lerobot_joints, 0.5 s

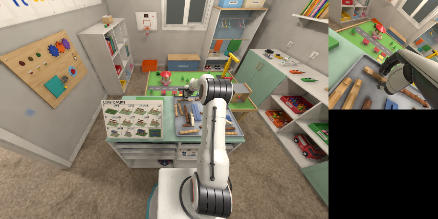R joints 6 46 80 8 19 -22, 827 -51 41, 0 0 -100, 100 -1 0, 30, tips 22 41 176, 34 92 178, 9 92 178, -14 58 94, -30 56 85. Torso joints 509. Base. Head 0 48. Camera 22 156 774, 67 0 -74, 0 -100 0
{"j1.pos": 6.5, "j2.pos": 46.1, "j3.pos": 80.4, "j4.pos": 7.9, "j5.pos": 19.5, "j6.pos": -22.0, "grip.pos": 22, "thumb_x.pos": 21.7, "thumb_y.pos": 40.6, "thumb_z.pos": 176.2, "index_x.pos": 33.6, "index_y.pos": 91.6, "index_z.pos": 178.1, "middle_x.pos": 8.9, "middle_y.pos": 91.8, "middle_z.pos": 177.7, "ring_x.pos": -14.1, "ring_y.pos": 57.6, "ring_z.pos": 93.6, "little_x.pos": -30.0, "little_y.pos": 55.5, "little_z.pos": 84.6, "t1.pos": 508.6, "forward.pos": 0.0, "left.pos": 0.0, "turn_left.pos": 0.0, "pan.pos": 0.0, "tilt.pos": 47.9}

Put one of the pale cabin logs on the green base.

{"j1.pos": 6.4, "j2.pos": 47.1, "j3.pos": 80.3, "j4.pos": 7.4, "j5.pos": 18.5, "j6.pos": -20.5, "grip.pos": 22, "thumb_x.pos": 21.8, "thumb_y.pos": 40.5, "thumb_z.pos": 176.0, "index_x.pos": 33.7, "index_y.pos": 92.1, "index_z.pos": 178.0, "middle_x.pos": 9.0, "middle_y.pos": 92.2, "middle_z.pos": 177.7, "ring_x.pos": -14.1, "ring_y.pos": 57.5, "ring_z.pos": 93.6, "little_x.pos": -29.5, "little_y.pos": 55.6, "little_z.pos": 84.7, "t1.pos": 508.6, "forward.pos": 0.0, "left.pos": -0.3, "turn_left.pos": 0.0, "pan.pos": -0.1, "tilt.pos": 47.9}
